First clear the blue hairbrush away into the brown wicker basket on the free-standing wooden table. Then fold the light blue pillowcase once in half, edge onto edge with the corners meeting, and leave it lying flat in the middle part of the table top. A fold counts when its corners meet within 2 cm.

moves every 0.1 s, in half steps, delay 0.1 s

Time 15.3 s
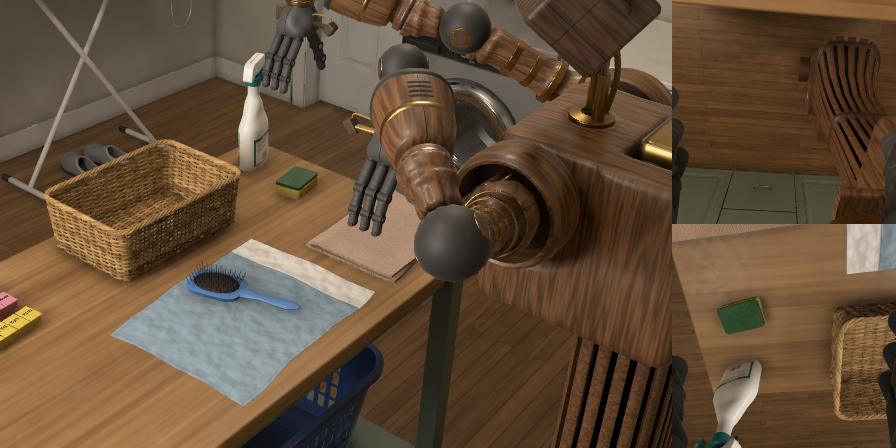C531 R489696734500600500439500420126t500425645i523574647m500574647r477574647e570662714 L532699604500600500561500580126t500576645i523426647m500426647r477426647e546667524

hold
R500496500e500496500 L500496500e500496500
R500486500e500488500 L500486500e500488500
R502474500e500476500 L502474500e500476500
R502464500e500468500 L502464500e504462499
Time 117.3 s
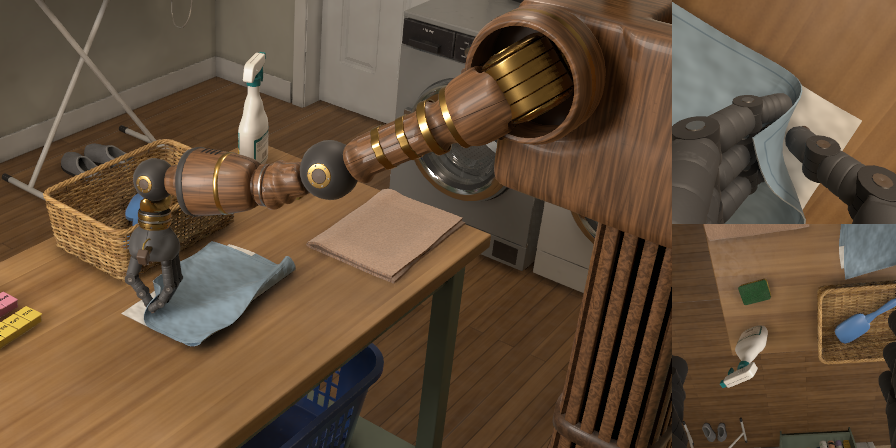C531 R489640734500600500439500420126t500425645i523574647m500574647r477574647e570605714 L428773636498598480401501515001t500510644i523495646m500492647r477494646e507693620

hold
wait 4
L502500502
L505500503
L507500505
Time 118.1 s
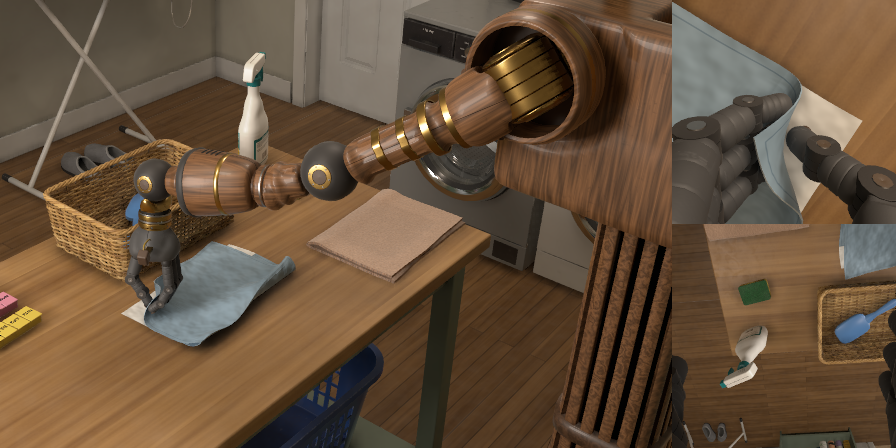C531 R489640734500600500439500420126t500425645i523574647m500574647r477574647e570605714 L428773636498598480401501514001t500511644i523495646m500492647r477494646e507693620

L507502507
L505502507
L503500506
hold
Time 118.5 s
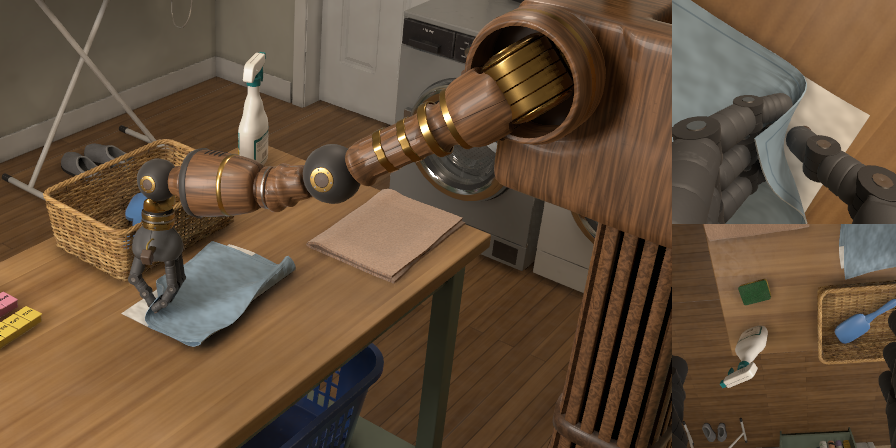C531 R489640734500600500439500420126t500425645i523574647m500574647r477574647e570605714 L429774637498598480401501514001t500511644i523496646m500492647r477494646e508695620

hold
hold
Li500500499m500502499r500499500
Lt500501500i500497500m500499499r500497500
L498498500502500502500t500503501i500492501m500495500r500494501
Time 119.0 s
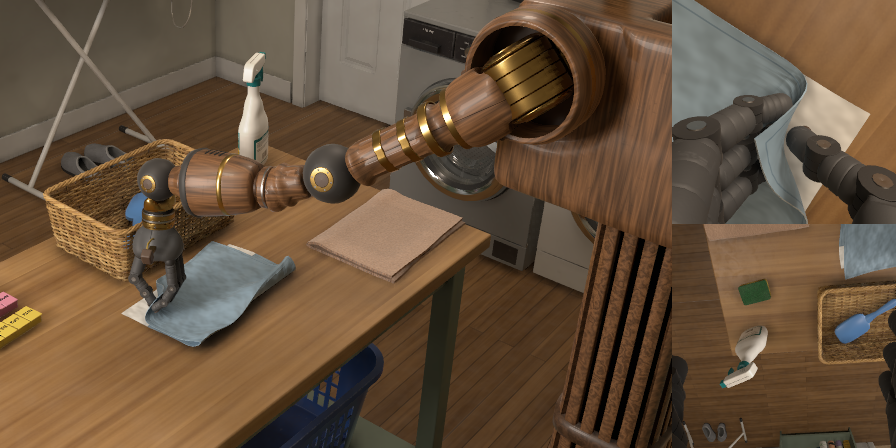C531 R489640734500600500439500420126t500425645i523574647m500574647r477574647e570605714 L429774638498598480401501514001t500511644i523496646m500492647r477494646e508695620

L494498501t500504501i500492501m500495500r500494501
L492498501503500504500t500506500i500491500m500492500r500492500
L490498504503500504500t500504500i500496500m500496500r500496500
L492500503503500504500t500507500i500493500m500494500r500493500
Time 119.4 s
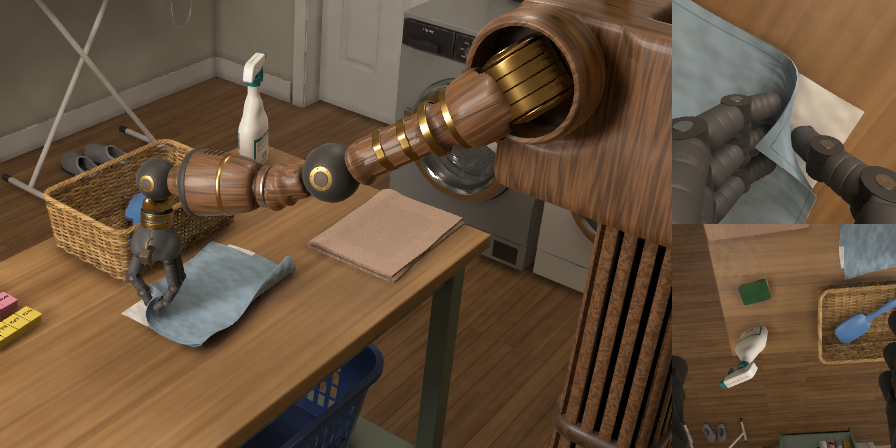C531 R489640734500600500439500420126t500425645i523574647m500574647r477574647e570605714 L428773638496598481401499514009t500514645i523488647m500487647r477488647e508694620

L490496504503500504500t500504500i500496500r500496500
L490498504503500504500t500507500i500493500m500494500r500494500
L489496504503500504500t500504500i500496500m500496500
L490498504t500506500i500494500m500495500r500494500
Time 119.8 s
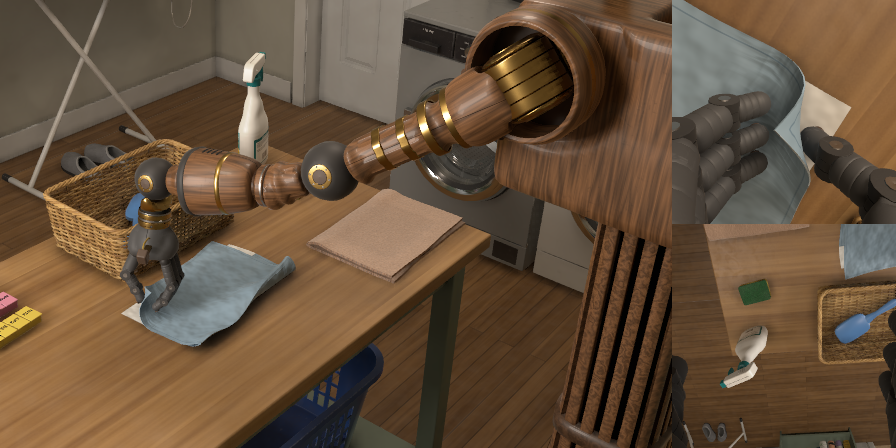C531 R489640734500600500439500420126t500425645i523574647m500574647r477574647e570605714 L425773639494598483401496514021t500520645i523482647m500481647r477482647e507693620

L490496504502500502500i500496500m500496500r500496500
hold
hold
hold
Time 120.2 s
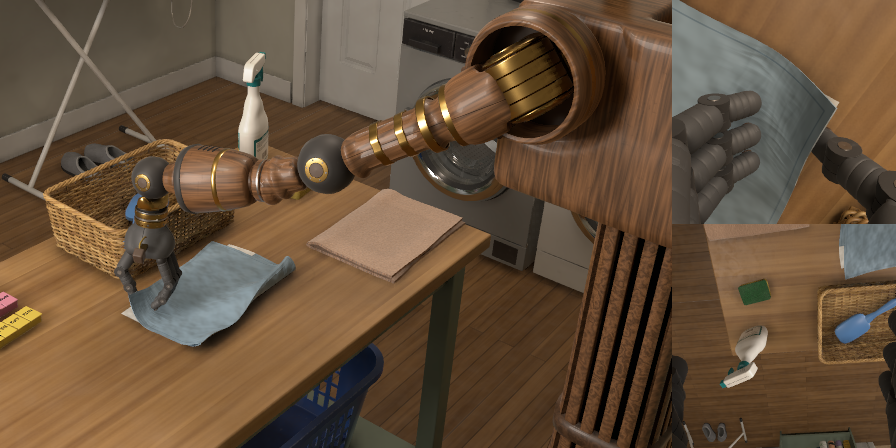C531 R489640734500600500439500420126t500425645i523574647m500574647r477574647e570605714 L424773640493599485401495514031t500525645i523476647m500476647r477476647e506691621

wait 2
L498498500t500502500i500498500m500497500r500497500
L496498501t500504500i500496500m500496500r500496500
L494496501t500506500i500495500m500495500r500494500
L494494501t500504500r500497500
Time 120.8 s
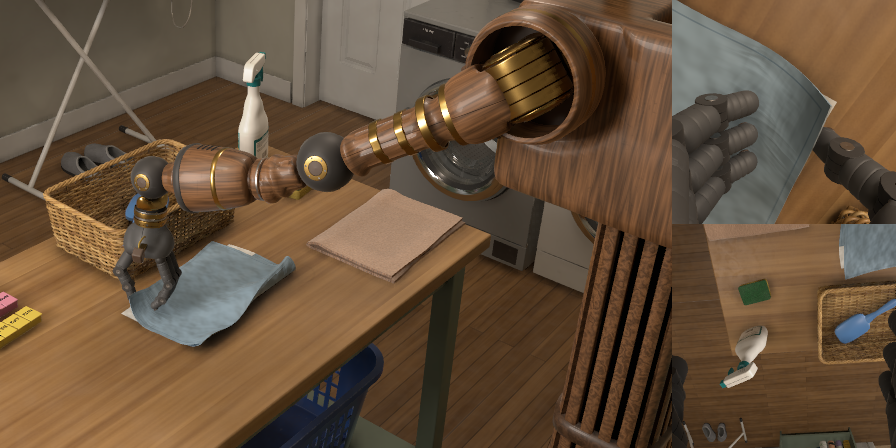C531 R489640734500600500439500420126t500425645i523574647m500574647r477574647e570605714 L423773640493599485401495514036t500527645i523474647m500474647r477474647e505690622

L496492499t500506500i500494500m500494500r500494500
L494490499t500504500i500496500m500496500r500497500
L496486501t500506500i500494500m500494500r500494500
L496478501t500504500i500497500m500497500r500497500
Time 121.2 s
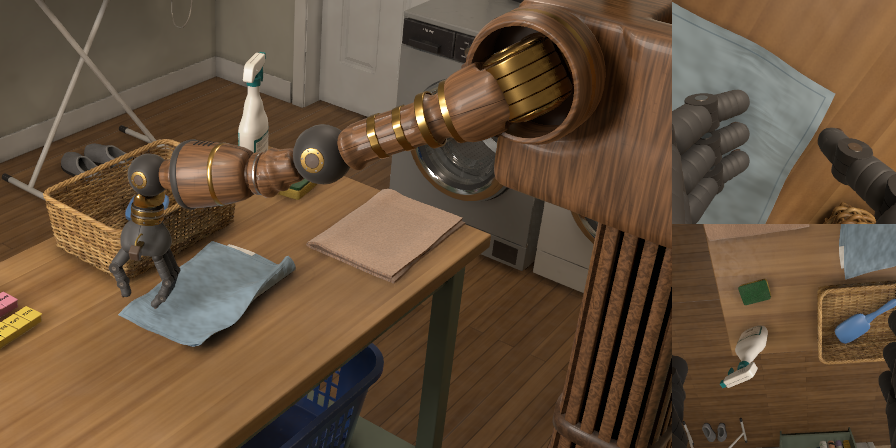C531 R489640734500600500439500420126t500425645i523574647m500574647r477574647e570605714 L422771640493599485401495514047t500533645i523468647m500468647r477469647e503686623

L498466498t500506500i500495500m500495500r500494500
L500452500t500495500i500505500m500505500r500505500
L509446505500502500500t500491500i500508500m500508500r500508500
L519450513t500496500i500502500m500502500r500502500
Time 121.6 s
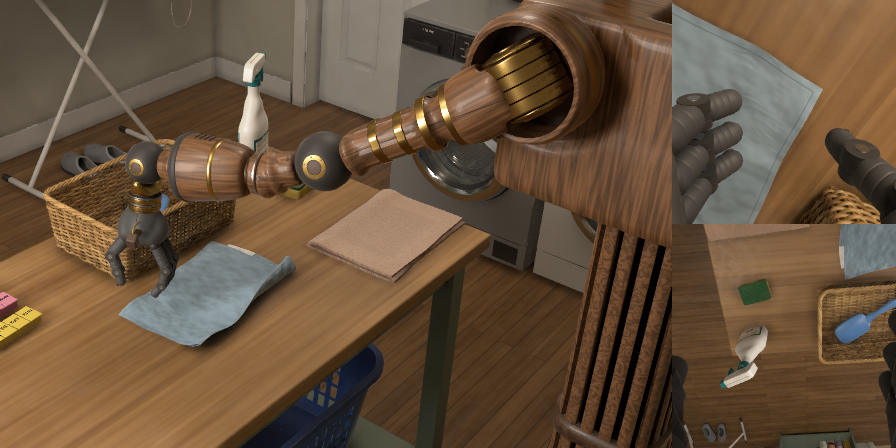C531 R489640734500600500439500420126t500425645i523574647m500574647r477574647e570605714 L421764640492599485401495514054t500537645i523465647m500465647r477465647e505690620

L540470530504504497500t500498500i500503500m500503500r500503500
L561490548509506494500t500495500i500505500m500505500r500506500
L573504556511508494500r500505500
L575508560509508494500t500495500i500505500m500505500r500506500
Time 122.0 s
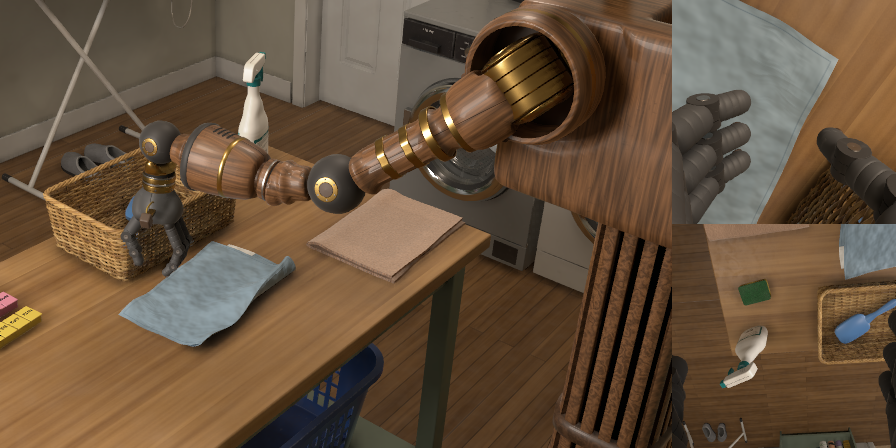C531 R489640734500600500439500420126t500425645i523574647m500574647r477574647e570605714 L429757646493599488402496517042t500531645i523471647m500471647r477471647e511699617

L575510560509508492500i500501500m500502500r500502500
L576510562511508492500t500494498i500503499m500503499r500504499
L574512562511508494500t500498500i500501500m500501500r500501500
L570514565509508494500t500496499i500503499m500503499r500503499
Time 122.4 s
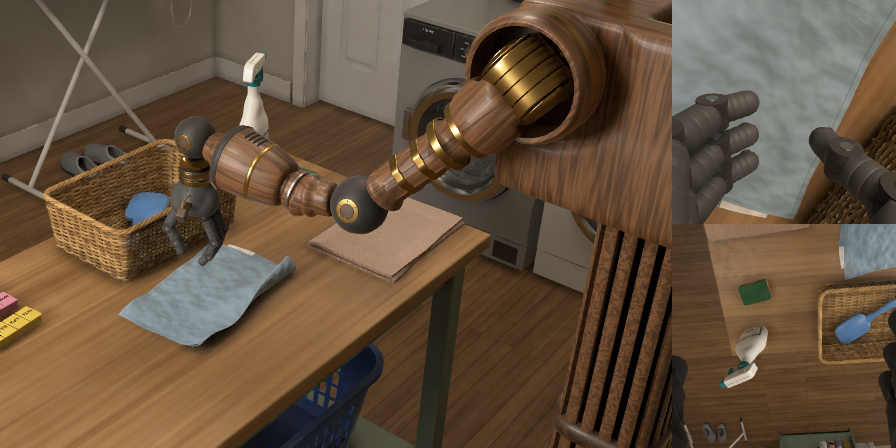C531 R489640734500600500439500420126t500425645i523574647m500574647r477574647e570605714 L446759660497600496403498523032t500525645i523475647m500476647r477476647e521709619

L564514566t500501500i500501500m500501500r500500501
L556512563r500499500
L543510549r500499500
L528508534t500501501
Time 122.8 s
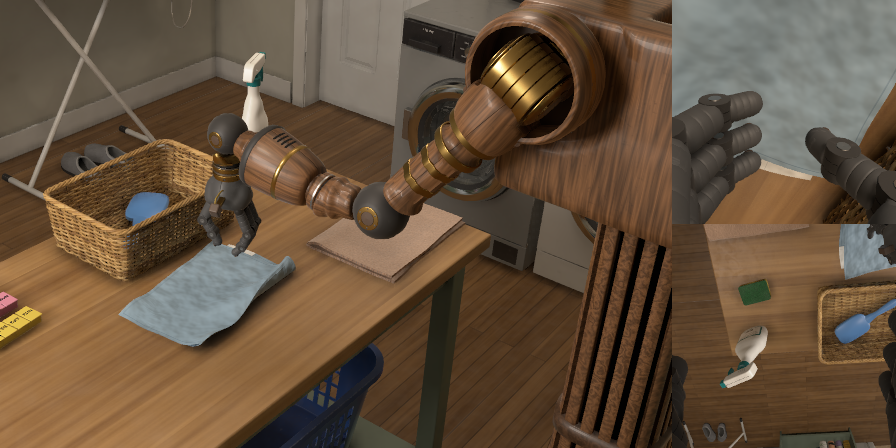C531 R489640734500600500439500420126t500425645i523574647m500574647r477574647e570605714 L460762674500600500404500527029t500524644i523477646m500477646r477477647e531714626

L513504516
hold
L500500500
hold
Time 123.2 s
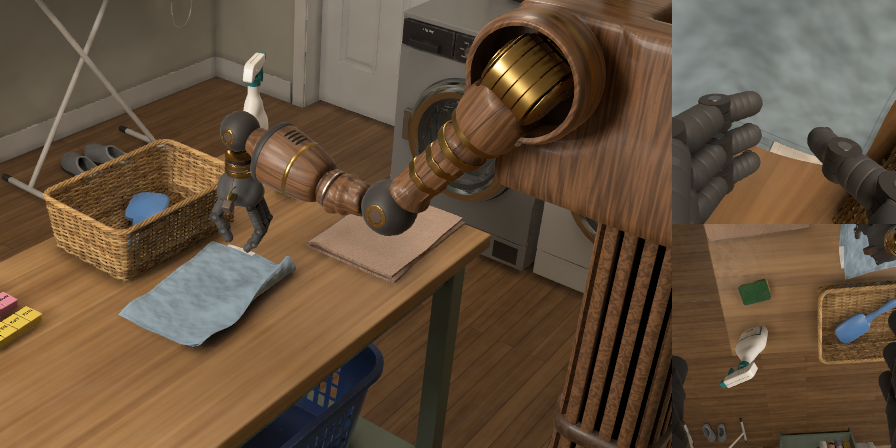C531 R489640734500600500439500420126t500425645i523574647m500574647r477574647e570605714 L464763679500600500404500527030t500525645i523477646m500477646r477477646e533715629

L502500500
L508508497
L515520491
L518526489
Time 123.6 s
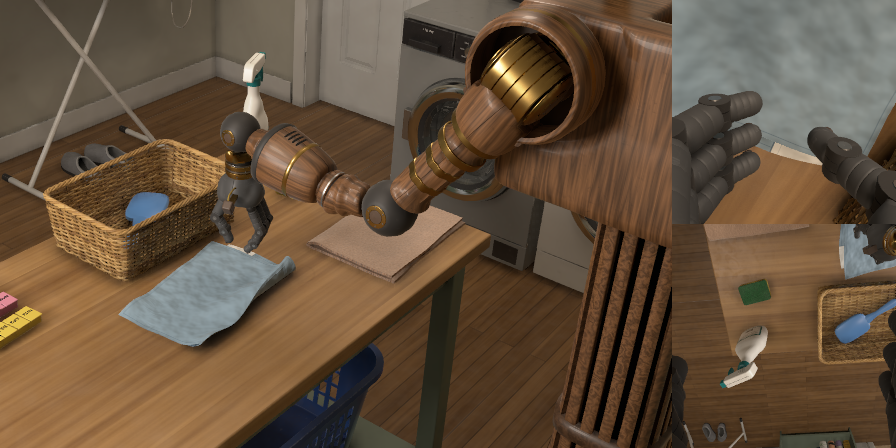C531 R489640734500600500439500420126t500425645i523574647m500574647r477574647e570605714 L465764679500600500404500527030t500525645i523477646m500477646r477477646e534715629

L518526487
L518526487
L520526486
L522520486
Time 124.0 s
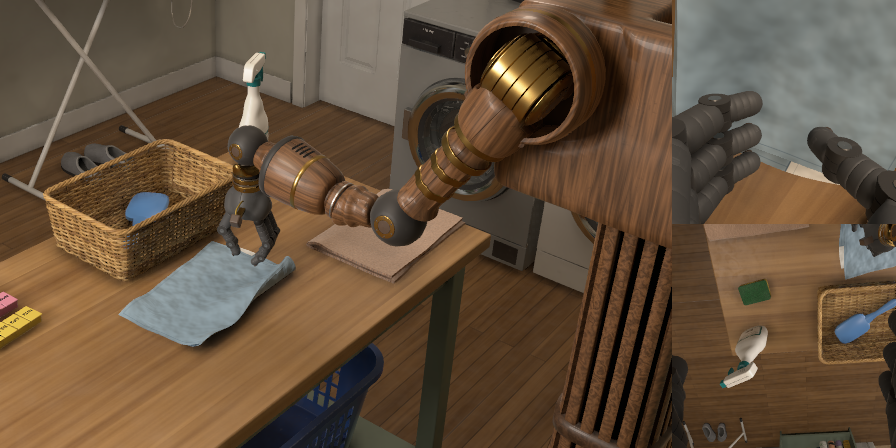C531 R489640734500600500439500420126t500425645i523574647m500574647r477574647e570605714 L469770676500600500404500527030t500525645i523477646m500477646r477477646e538718626

L526514485
L527508483
L529502481
L531500478
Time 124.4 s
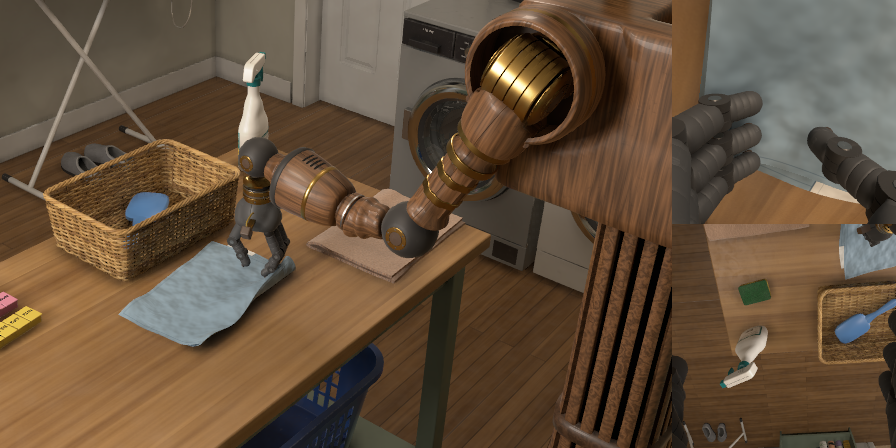C531 R489640734500600500439500420126t500425645i523574647m500574647r477574647e570605714 L474774673500600500404500527030t500525645i523477646m500477646r477477646e543722622

L531502480
L529506481
L527508483
L526512483
